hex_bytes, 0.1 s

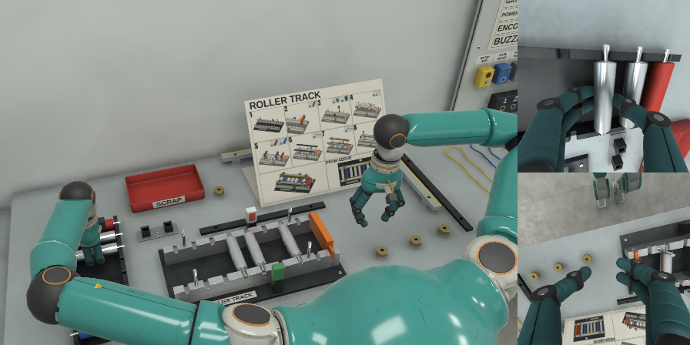R 269 831 889, -1 100 -1, -99 -1 -14, 35, tips 0 -26 145, 12 26 146, -12 26 146. L -403 971 911, -8 97 25, -29 -26 92, 22, tips 0 20 145, 12 -20 146, -12 -19 146. Base. Camera 1003, 0 62 78, 100 0 0

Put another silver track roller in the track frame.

800800800800800800B8D80080080080080080080080080080081D793800800800F1A800800800800800800800800800800800800
